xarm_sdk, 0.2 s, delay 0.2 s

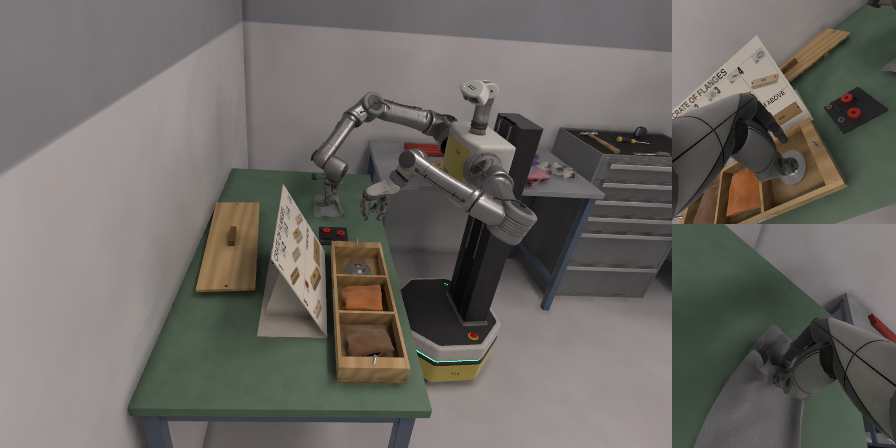R 628 -47 25, 0 0 -100, -5 -100 0, 0, tips 17 42 132, 20 57 134, 7 48 68, -11 46 60. L 525 358 183, 0 0 -100, -100 1 0, 14, tips 15 -29 134, 16 -72 135, 7 -47 80, -11 -43 71. Base. Camera 828 1554 866, -13 -85 -51, -99 11 7
right.set_servo_cartesian([627.6, -46.7, 25.3, -180.0, -0.1, -3.0])
right.set_gripper_position(0)
right.move_thumb(17.3, 42.0, 132.4)
right.move_index(20.4, 57.3, 133.7)
right.move_middle(6.8, 48.4, 67.5)
right.move_ring(-10.8, 46.5, 60.3)
left.set_servo_cartesian([525.2, 358.1, 183.5, 179.8, -0.1, -90.6])
left.set_gripper_position(113)
left.move_thumb(15.1, -29.4, 134.5)
left.move_index(16.2, -72.0, 135.1)
left.move_middle(7.1, -46.8, 79.8)
left.move_ring(-10.7, -43.0, 71.4)
base.move(0.0, 0.0, 0.0)

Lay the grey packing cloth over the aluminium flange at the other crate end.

right.set_servo_cartesian([627.3, -46.4, 64.0, -180.0, -0.1, -3.0])
right.move_thumb(19.3, 62.2, 124.4)
right.move_index(21.4, 39.2, 124.9)
right.move_middle(6.7, 48.5, 67.6)
right.move_ring(-10.8, 46.5, 60.2)
left.set_servo_cartesian([525.0, 358.1, 183.3, 179.8, -0.1, -90.6])
left.move_thumb(14.8, -28.6, 133.8)
left.move_index(16.1, -71.8, 135.1)
left.move_middle(6.9, -47.1, 79.7)
left.move_ring(-10.8, -43.0, 71.5)
base.move(0.2, 0.0, 0.0)
